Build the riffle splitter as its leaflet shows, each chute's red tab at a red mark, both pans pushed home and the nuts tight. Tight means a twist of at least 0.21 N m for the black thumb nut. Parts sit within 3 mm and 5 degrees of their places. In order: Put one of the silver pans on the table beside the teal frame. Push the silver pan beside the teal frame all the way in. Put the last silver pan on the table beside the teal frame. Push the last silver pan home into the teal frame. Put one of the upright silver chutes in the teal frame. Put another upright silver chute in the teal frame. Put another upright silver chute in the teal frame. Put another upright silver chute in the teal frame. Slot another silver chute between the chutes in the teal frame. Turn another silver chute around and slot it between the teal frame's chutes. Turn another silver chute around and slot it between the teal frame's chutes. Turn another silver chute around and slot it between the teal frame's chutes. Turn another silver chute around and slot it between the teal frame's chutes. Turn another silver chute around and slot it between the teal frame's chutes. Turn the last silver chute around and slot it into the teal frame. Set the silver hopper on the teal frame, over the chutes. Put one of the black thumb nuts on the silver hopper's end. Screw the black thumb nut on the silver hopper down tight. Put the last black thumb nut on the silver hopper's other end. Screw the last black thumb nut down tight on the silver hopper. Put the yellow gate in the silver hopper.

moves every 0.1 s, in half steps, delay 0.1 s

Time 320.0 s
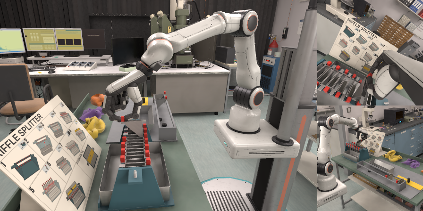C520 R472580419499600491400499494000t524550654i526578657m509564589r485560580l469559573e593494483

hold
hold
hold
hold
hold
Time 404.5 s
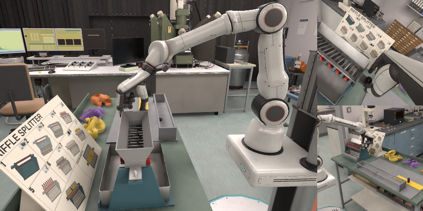C520 R478586447502600493403500475026t519532677i522596678m509562605r486557594l470555584e605491453

R541498493t504508499
R561498510
R544498509t499499500
R515498505
Rt498498500i501495499
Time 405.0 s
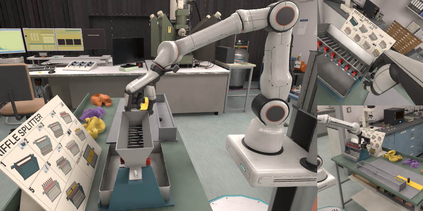C520 R486586445501600493403499475022t523539676i521601679m509562605r486557594l470555584e614489452

Ri501493499
R500500504t499499500
R494500513i501492499
R489500524i501491499
R490500528i500492499
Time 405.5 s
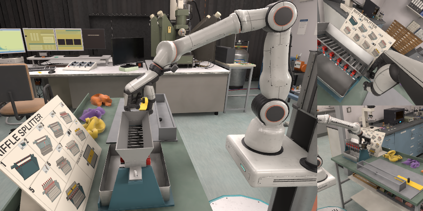C520 R485586447502600492403500475022t521537676i522598678m509562605r486557594l470555584e613489452

R494498535
R501498538i499492498
R496500531i500490498
R465500508i501490498
R445500488
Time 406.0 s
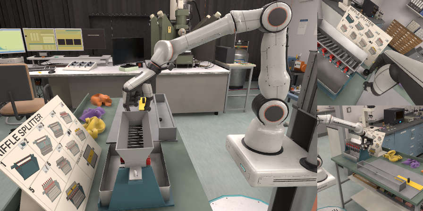C520 R482586454502600492403500475019t521537677i521593678m509562605r486557594l470555584e609490454

R469500477i500502500
R504498476i500505501
R516496470i500505501
R510498467t504503500
R502498466t505504500i499502500
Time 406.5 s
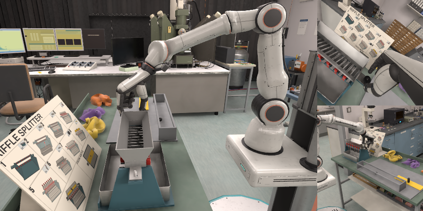C520 R478586448502600493403501475024t518533677i522595678m509562605r486557594l470555584e604491454

R509498473t505507499
R540498496t504508499
R559498514t502504499
R534498523t499499500
R500498526
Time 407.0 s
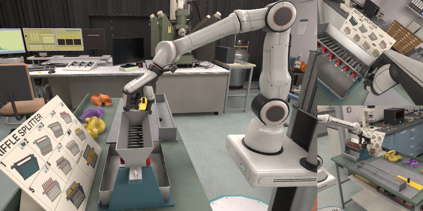C520 R486586446501600493403499475020t523539676i521599678m509562605r486557594l470555584e612489452

R488500529
R493500533i500497500
R500500536t499499500i500495499
R495500529
R465500508i500493499
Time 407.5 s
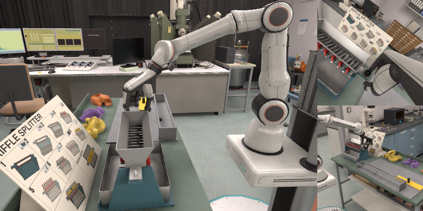C520 R484586453502600492403500475022t522537676i521599678m509562605r486557594l470555584e610490453

R445500488i500495499
R468500476i499500500
R503498475i500502500
R515496471t502502500
R511498469t505503500
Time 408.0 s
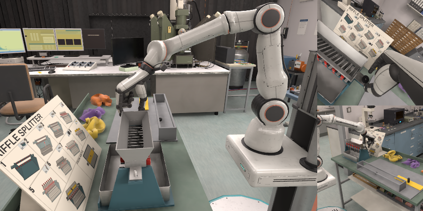C520 R477586450503600493403501475024t517534676i522595678m509562605r486557594l470555584e603491454

R503498465t506505500
R508498471t506507500
R540498496t504508499
R559498514t501504499
R537498524t498499500
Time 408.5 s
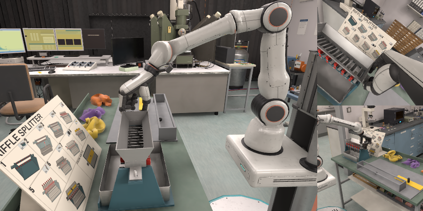C520 R483586445502600493403500475018t524539676i522596678m509562605r486557594l470555584e608490453

R500498526t498497500
R488500529
R493500533t499499500i499497500
R500500536
R495500529i499494499
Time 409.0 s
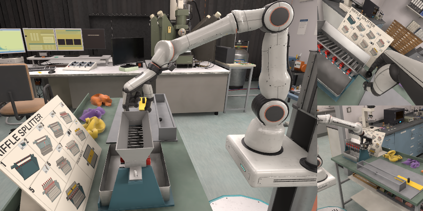C520 R484586452502600492403500475023t522537676i521601679m509562605r486557594l470555584e610490453

R464500507i500493499
R445500485
R468500476i501500500
R504498476i500501500
R515496471i500502500
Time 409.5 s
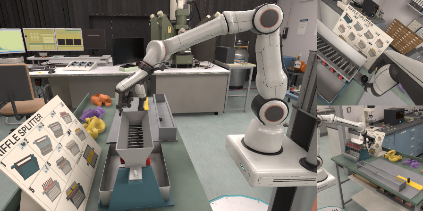C520 R476586451503600493403501475023t518534677i522595678m509562605r486557594l470555584e603491454

R510498467t504503500
R502498466t505505500
R509498473t505507499
R539498494t503508499
R559498514t501503499
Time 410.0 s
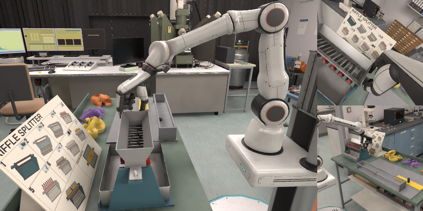C520 R479586444502600493403501475020t523538676i522596678m509562605r486557594l470555584e606490453

R537498524t499499500
R500498526t498498500
R488500529i500497500
R493500533
R500500536t500499500i499495499
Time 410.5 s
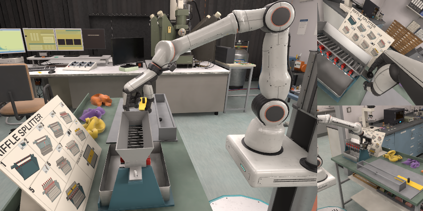C520 R484586450502600492403500475022t521538676i522600679m509562605r486557594l470555584e611490453

R495502529i499493499
R464500507i500493499
R441498490i500495499
R459500488i500500499
R488498496i500502500
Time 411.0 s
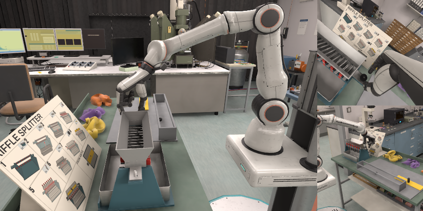C520 R475586453503600492403501475020t521537676i521594678m509562605r486557594l470555584e603491454

R502496499
hold
R505498497t501502500
R511498488
R516498477
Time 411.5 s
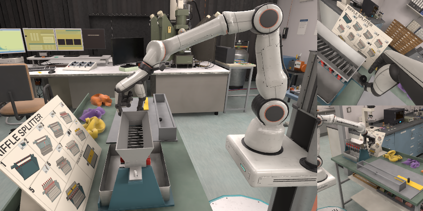C520 R475586452502600493403500475021t520536676i522595678m509562605r486557594l470555584e602491454

R516498470t504501501
R510498467
R502500466t507505500
R509500473t505507499
R540500496t503508499
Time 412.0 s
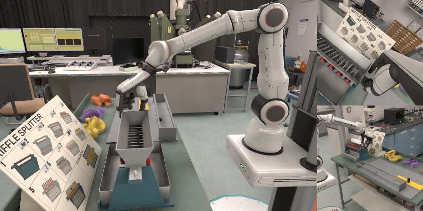C520 R478586445502600493403500475023t523534678i522595678m509562605r486557594l470555584e605490453

R560498516t500502499
R534496523t498499500
R500498526t498498500
R486502530t498498500
R491500534
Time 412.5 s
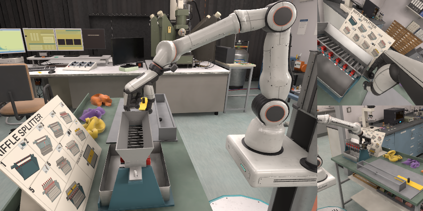C520 R484586448502600492403500475021t522538677i522599678m509562605r486557594l470555584e612489453

R501500535i499495500
R497500528i500494499
R464500507i500493499
R444500487i501494499
R466500477i500499500
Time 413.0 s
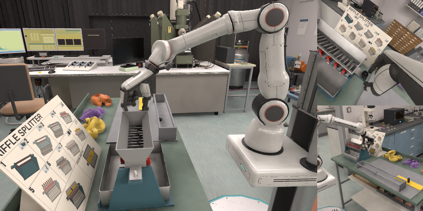C520 R479586453502600492403500475020t521537676i521595678m509562605r486557594l470555584e607490454

R502498477i500502500
R515498471t502503500
R512498466t505504500
R504498466
R509500473t505507499
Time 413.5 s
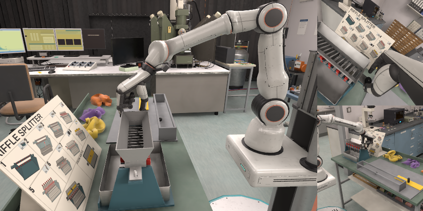C520 R478586447502600493403500475025t520532677i522596678m509562605r486557594l470555584e605491453

R539500494t503508499
R559498514t501504499
R534496523t499499500
R500498526t498497500
R488500529
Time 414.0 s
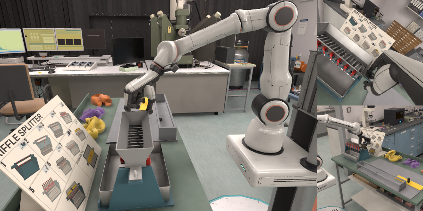C520 R485586447501600492403499475020t523539676i522598678m509562605r486557594l470555584e613489452

R493500533i499497500
R500500536i499495499
R495500529
R465500508i500492499
R445500488
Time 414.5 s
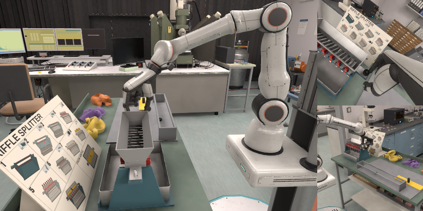C520 R482586454502600492403500475021t521537676i521596678m509562605r486557594l470555584e609490454

R469500477i500500501
R503498475i500502500
R515496471
R510498467t504503501
R503498465t507504500
